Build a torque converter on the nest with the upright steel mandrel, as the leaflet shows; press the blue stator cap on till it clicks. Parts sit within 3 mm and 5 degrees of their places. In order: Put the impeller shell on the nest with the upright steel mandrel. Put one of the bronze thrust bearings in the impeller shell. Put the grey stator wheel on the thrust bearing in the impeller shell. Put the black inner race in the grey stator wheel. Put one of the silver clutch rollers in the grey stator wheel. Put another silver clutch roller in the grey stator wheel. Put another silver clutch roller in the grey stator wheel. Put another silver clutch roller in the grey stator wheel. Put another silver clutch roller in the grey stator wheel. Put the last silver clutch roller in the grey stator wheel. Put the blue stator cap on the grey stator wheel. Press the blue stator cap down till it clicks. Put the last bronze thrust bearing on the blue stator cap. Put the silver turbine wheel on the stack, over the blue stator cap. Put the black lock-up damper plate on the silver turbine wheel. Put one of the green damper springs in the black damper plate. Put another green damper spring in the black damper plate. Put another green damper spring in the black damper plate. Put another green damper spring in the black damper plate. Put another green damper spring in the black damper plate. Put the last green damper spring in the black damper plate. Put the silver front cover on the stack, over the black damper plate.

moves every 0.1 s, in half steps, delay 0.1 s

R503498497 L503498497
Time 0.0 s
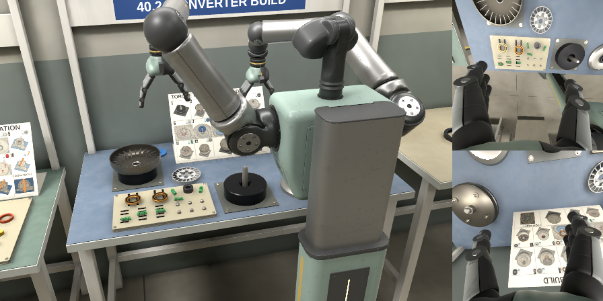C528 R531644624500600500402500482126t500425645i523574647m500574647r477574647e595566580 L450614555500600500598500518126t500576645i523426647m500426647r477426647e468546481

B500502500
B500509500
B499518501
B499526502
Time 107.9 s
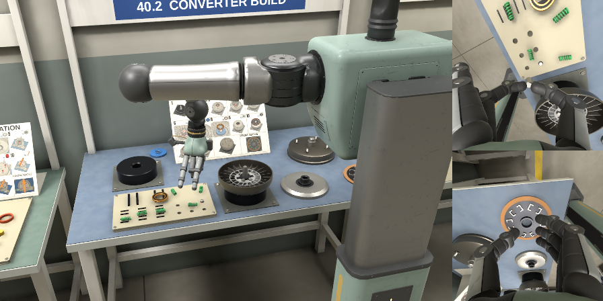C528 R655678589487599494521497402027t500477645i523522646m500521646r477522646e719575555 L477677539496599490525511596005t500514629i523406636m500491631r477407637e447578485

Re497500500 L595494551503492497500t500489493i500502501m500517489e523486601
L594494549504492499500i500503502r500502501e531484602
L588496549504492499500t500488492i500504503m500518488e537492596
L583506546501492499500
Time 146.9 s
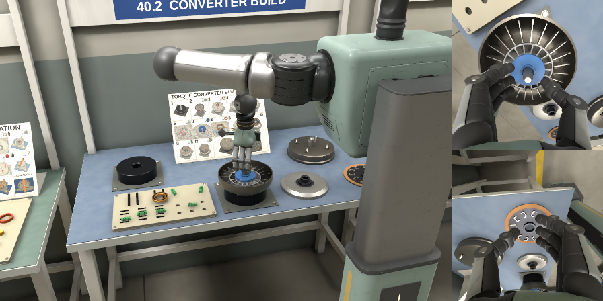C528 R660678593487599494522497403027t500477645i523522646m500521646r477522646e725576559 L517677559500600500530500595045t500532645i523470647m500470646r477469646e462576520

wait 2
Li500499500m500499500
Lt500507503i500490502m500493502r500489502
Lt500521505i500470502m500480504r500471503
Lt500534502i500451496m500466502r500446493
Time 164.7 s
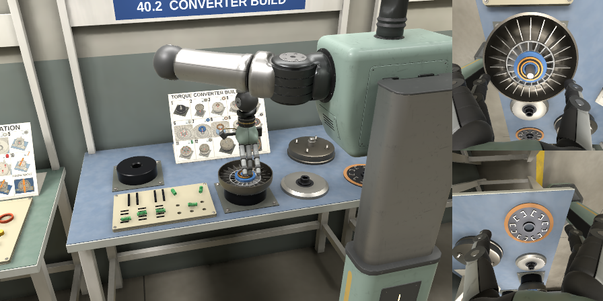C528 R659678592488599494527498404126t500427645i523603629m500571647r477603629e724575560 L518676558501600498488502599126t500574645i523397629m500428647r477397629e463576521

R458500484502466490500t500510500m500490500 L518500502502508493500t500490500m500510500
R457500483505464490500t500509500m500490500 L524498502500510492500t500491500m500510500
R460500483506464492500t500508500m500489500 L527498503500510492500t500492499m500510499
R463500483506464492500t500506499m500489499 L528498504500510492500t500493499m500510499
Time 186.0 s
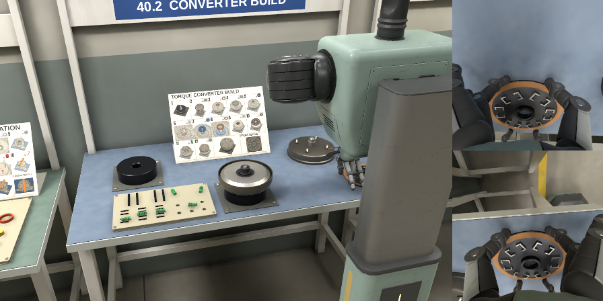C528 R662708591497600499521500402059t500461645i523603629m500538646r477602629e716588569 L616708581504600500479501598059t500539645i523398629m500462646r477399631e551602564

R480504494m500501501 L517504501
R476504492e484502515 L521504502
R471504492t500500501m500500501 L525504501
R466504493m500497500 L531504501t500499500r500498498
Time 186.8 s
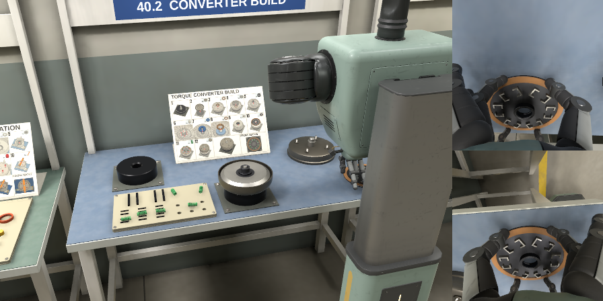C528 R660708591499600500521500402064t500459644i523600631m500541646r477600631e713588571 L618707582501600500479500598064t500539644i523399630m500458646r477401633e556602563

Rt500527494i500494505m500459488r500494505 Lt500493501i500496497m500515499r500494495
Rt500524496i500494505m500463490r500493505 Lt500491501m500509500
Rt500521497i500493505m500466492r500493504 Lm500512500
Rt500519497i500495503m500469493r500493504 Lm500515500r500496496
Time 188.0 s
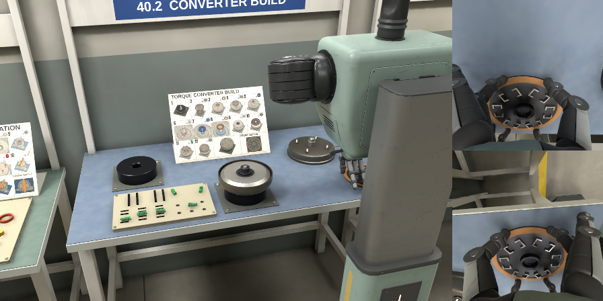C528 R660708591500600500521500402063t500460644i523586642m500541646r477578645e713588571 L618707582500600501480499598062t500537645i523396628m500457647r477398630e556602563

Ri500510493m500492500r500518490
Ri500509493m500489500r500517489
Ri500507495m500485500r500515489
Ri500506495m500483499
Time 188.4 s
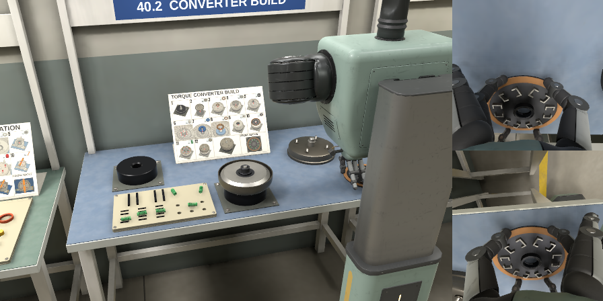C528 R660708591500600501521501402063t500462645i523594637m500543647r477594636e713588571 L618707582500600501480499598062t500537645i523396628m500457647r477398630e556602563

Rm500482498
Ri500506495m500482498
Ri500506494
hold
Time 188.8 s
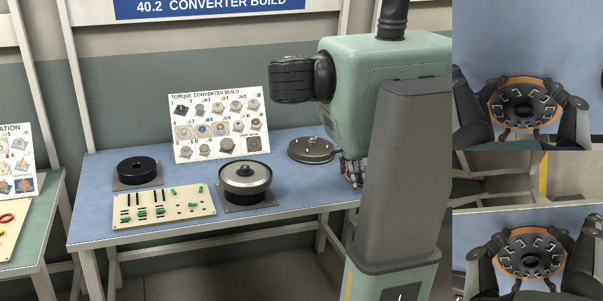C528 R660707591500600501521501402063t500461646i523597634m500542647r477604628e713588571 L618707582500600501480499598062t500537645i523396628m500457647r477398630e556602563

hold
R469502490 L530500497
R469496490 L530494497499498490500
R469494493495498513500 L528492498499498487500
R469492493494498517500 L528492498501498483500
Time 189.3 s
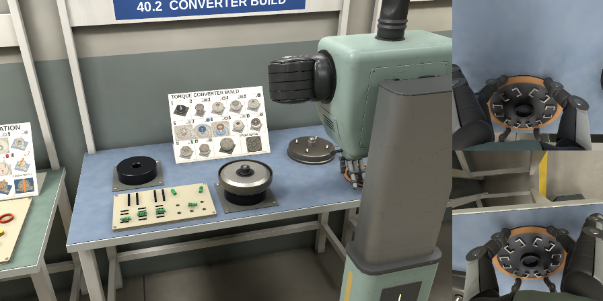C528 R660707591499600500521500402063t500461646i523598633m500541647r477604628e713588571 L618707582501600501480499598062t500538646i523396628m500458647r477398630e555602563

R471490492494498520500 L527490497504498478500
R471488492495498524500 L527486497503498473500
R469484493495498527500 L527484497504498472500
R471482494493498528500 L528482498504498472500
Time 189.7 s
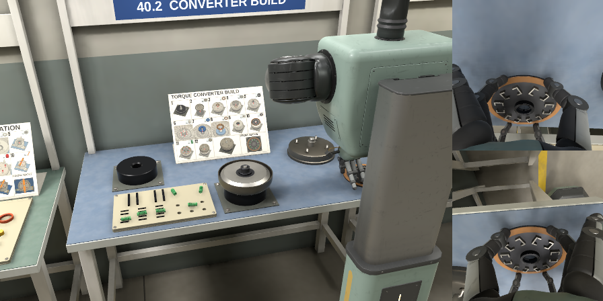C528 R660707591489599497521500402063t500460646i523598633m500541647r477604628e718587567 L617707582511599502480500598062t500538646i523396628m500458647r477398630e547603564

R471484494493498525500 L531480499504498472500
R471484494496498522500 L531478499504498475500
R469480493 L533474500
R468476494500500511500 L535472500502498487500
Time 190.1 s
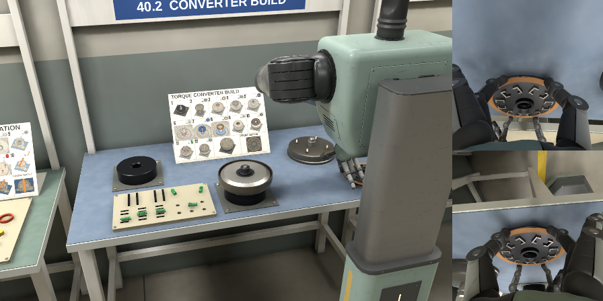C528 R660705591477597494521499402063t500460646i523598633m500541647r477604628e723586561 L617705582522597504480500598062t500538646i523396628m500458647r477398629e535604564

R468480494 L535476500
hold
hold
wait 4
R452480489 L521474497
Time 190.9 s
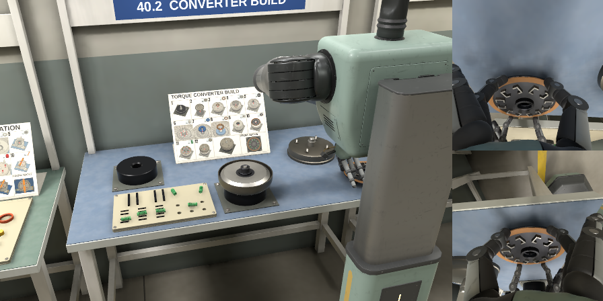C528 R660703591477597494521499402063t500460646i523598633m500541647r477604628e724586560 L617704582523597504480500598063t500538646i523396628m500458647r477398629e535603564

R437468487 L505462493
R420454484 L488448492
R410446482500498508500 L478442488e449468501
R398436480 L465430486
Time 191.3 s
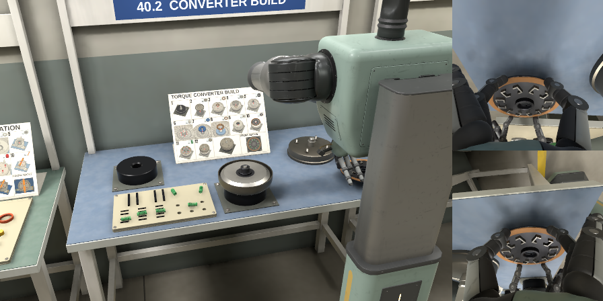C528 R655699589477597494521499402063t500460646i523598633m500541647r477604628e723585561 L612699580523597504480500598063t500538646i523396628m500458647r477397629e528600564

R388430475e463482542 L457424485
R386426474e460476545 L453422484
R381426474 L448422482
R377434472 L444430483
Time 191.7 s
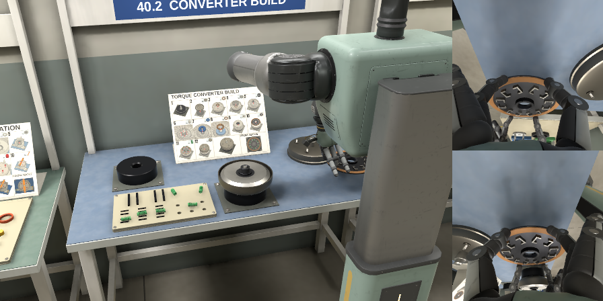C528 R639686586477597494521499402063t500460646i523598633m500541647r477604628e716581569 L595686577523597505479500598063t500539646i523396628m500458647r477397629e511590562

R372442470 L438438483
R365454469 L433452480
R365466469e404490558 L430464480e415476443
R360476469 L426474481
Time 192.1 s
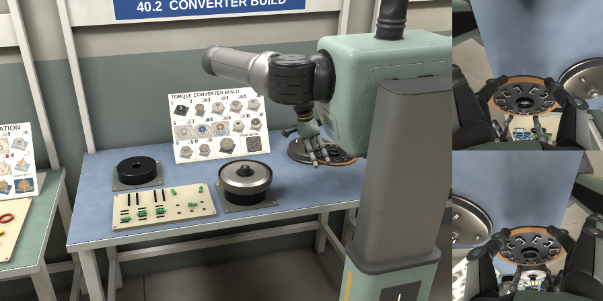C528 R616676581478597494522499402063t500461646i523598633m500541647r477604628e697577583 L573675571523597504479500598063t500539646i523396628m500458647r477397629e486582549

R358482467 L424482480
R357486466 L423488478
R361488467500500511500 L426488481
R361488467e383506523 L426490481
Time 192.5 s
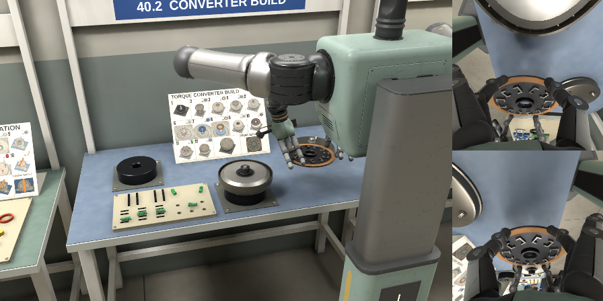C528 R593675576478597494522499402063t500461646i523598633m500541647r477604628e673579592 L549674566523597504479501598063t500539646i523396628m500458647r477397629e468580530

R360486466 L424490480
R360486466 L424490480
R360486466 L424490480502500490500
R360486466 L426490481e470494417
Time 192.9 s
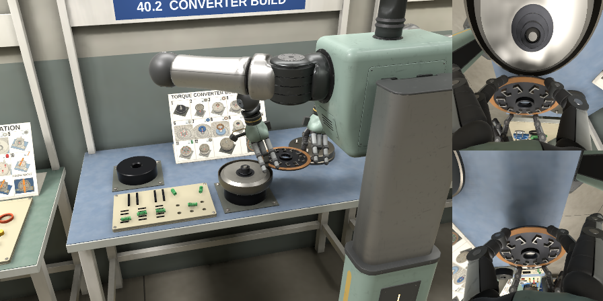C528 R572675571478597494522499402063t500461646i523598633m500542647r477604628e655579594 L529674561524597505479500598063t500539646i523396628m500458647r477397629e459579513

R364484467 L429492481e476492424
R373482468 L437492485502500493500
R534498504500500500500 L534496504500500500500m500506500
L576496515m500509499
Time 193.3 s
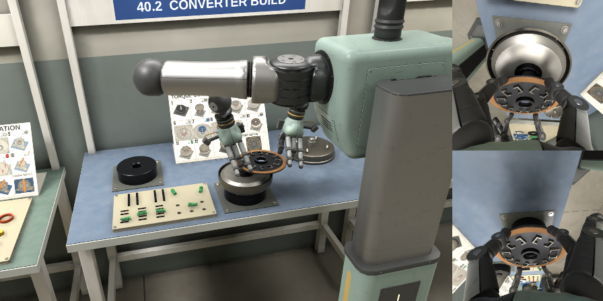C528 R550675566479597494523499403062t500461646i523598633m500541647r477604628e637581592 L507674556524597505478501597063t500539646i523396628m500458647r477397629e455578498

Ri500506494m500501499 Lm500511499
Lm500502500
Rm500510501 Lm500497500
Ri500506494 Lm500495500
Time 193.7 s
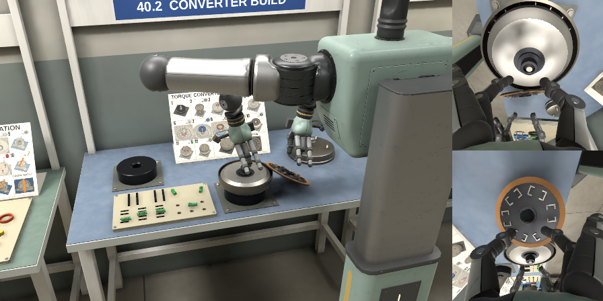C528 R560675569479597494522498403047t500471645i523599632m500535646r477604628e641581593 L517673559524597505478501598044t500530645i523396628m500468646r477397629e456578501

Ri500506494 L497500497500500500500m500496500
Ri500506494 L506498500
hold
L506496500
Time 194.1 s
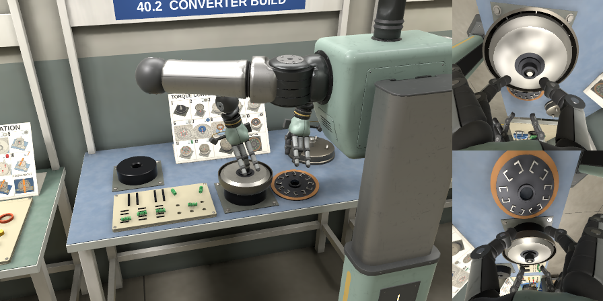C528 R559675568479598494522499403049t500471645i523601631m500537647r477604628e641581593 L516674558524597505478501598048t500529645i523396628m500463646r477397629e456578501

hold
hold
hold
hold
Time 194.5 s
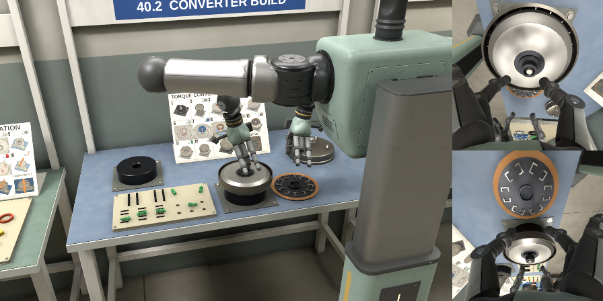C528 R559675569479598494522499403049t500471645i523601631m500537647r477604628e641581593 L516673558524597505478501598048t500529645i523396628m500463646r477397629e456578501

hold
hold
hold
hold
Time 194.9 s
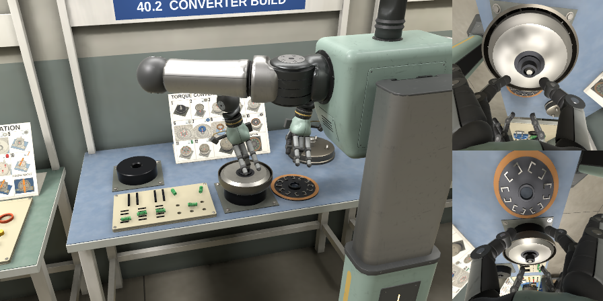C528 R559675569479598494522499403049t500471645i523601631m500537647r477604628e641581593 L516673558524597504478501598048t500529645i523396628m500463646r477397629e456578501

R500528497500500497500t500503500i500502499m500498500r500499501 Lt500506500i500501501m500503501r500500499
R499558496502500493500t500506500m500495500 Lt500510500m500499501
R497572494502502490500t500509500m500491500 Lm500499500r500499499
R499572496502502490500t500508500m500489500e457534485 Lr500498498
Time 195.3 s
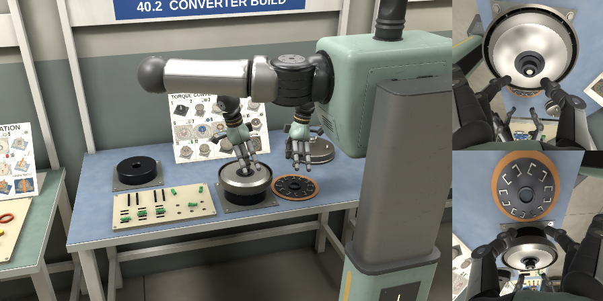C528 R559683568482598494522498403043t500474645i523602630m500535647r477603629e636587591 L516673558524597505478501598053t500535645i523397629m500464647r477400632e456578501

R499564496502500490500m500488500
R500544497502500493500t500506500m500488500 Lr500496497
R502524496m500488500
Rt500509497i500498502m500490497r500499501 Lr500497498
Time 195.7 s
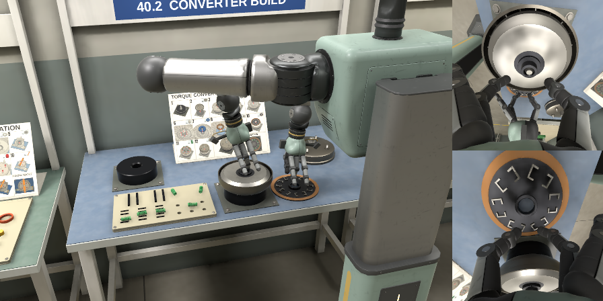C528 R558695568489599495522497402024t500481645i523602629m500523647r477603629e630592589 L516674558524597505478501598058t500539645i523397629m500463647r477400631e456578501

Rt500501500i500501500m500499500r500499500
Rm500499500
Rt500506498i500498501m500490497r500499500
Rt500516493i500496504m500476489r500499501
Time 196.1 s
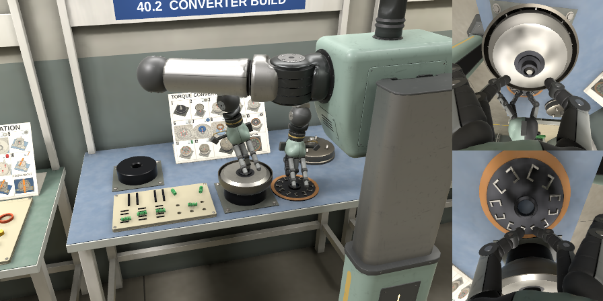C528 R558696568489599495521498402013t500485645i523603629m500516646r477600632e630592589 L516673558524597504478501598059t500539645i523397629m500463647r477398629e456578501

Rt500498500i500501499m500501501r500504496
R504498499r500506494 L504498499
Rr500504496
Rr500502498
